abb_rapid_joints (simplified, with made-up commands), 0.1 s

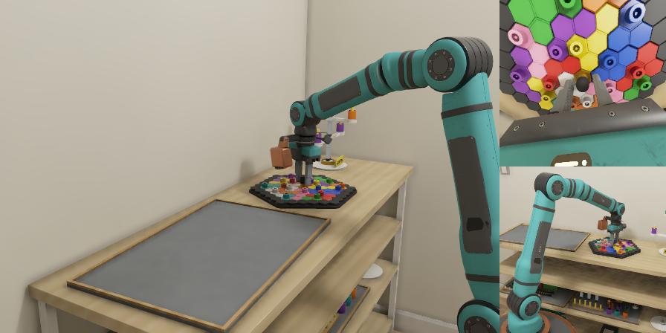R joints 46 13 101 0 66 -90, 552 -499 43, 1 0 -100, -70 71 0, 36. Camera 433 1058 511, 18 -95 -26, -98 -19 0
MoveAbsJ [45.6,12.8,101.0,0.3,65.9,-90.3], v10, fine, tool0;
g_MoveTo 35.7;

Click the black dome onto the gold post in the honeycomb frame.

MoveAbsJ [45.6,12.4,100.1,0.4,67.1,-90.4], v40, fine, tool0;
g_MoveTo 39.1;
